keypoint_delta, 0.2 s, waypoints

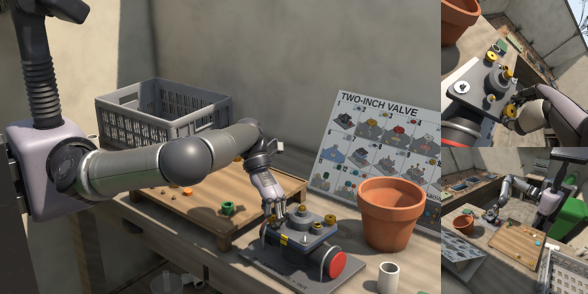R 94 647 999, -1 100 1, 43 1 -90, 18, tips 12 24 104, 20 54 105, 5 55 105, -8 34 50. Base. Camera 768, -2 42 91, 100 4 0

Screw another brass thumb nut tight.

R500499501511501498492501501t500499500i500501500m500501500r500500501 B501500500
